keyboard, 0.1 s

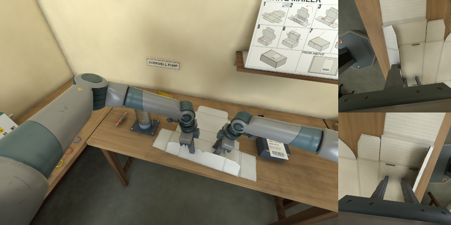R 240 712 424, -20 98 7, -32 0 -95, 45. L 114 670 400, 20 98 -8, 35 1 94, 0. Base. Camera 729, 0 71 71, 100 0 0

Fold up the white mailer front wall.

-
